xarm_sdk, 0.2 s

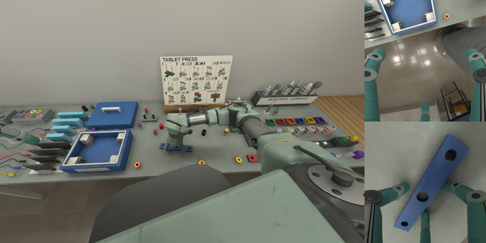R 428 -93 15, 0 0 -100, -91 41 0, 65, tips 0 -40 147, 35 21 147, -35 21 147. L 328 331 451, 0 0 -100, 0 -100 0, 142, tips 0 82 147, 71 -41 147, -71 -41 147. Base. Camera 97 -22 682, 59 -20 -78, -31 -95 0
right.set_servo_cartesian([427.6, -93.2, 14.9, -179.9, -0.1, -114.5])
right.set_gripper_position(388)
right.move_thumb(0.0, -39.9, 146.6)
right.move_index(35.2, 20.5, 146.7)
right.move_middle(-35.0, 20.6, 146.6)
left.set_servo_cartesian([327.9, 330.7, 450.8, 180.0, 0.1, 0.1])
left.set_gripper_position(850)
left.move_thumb(0.0, 82.0, 146.6)
left.move_index(71.1, -41.1, 146.5)
left.move_middle(-71.1, -41.0, 146.5)
base.move(0.0, 0.0, 0.0)

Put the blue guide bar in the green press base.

right.set_servo_cartesian([427.9, -93.8, 13.6, -179.8, -0.1, -114.6])
right.set_gripper_position(331)
right.move_thumb(0.0, -35.6, 146.6)
right.move_index(31.4, 17.7, 146.8)
right.move_middle(-31.0, 17.9, 146.5)
left.set_servo_cartesian([328.5, 330.5, 450.7, 180.0, 0.1, 0.1])
base.move(0.1, 0.2, 0.0)
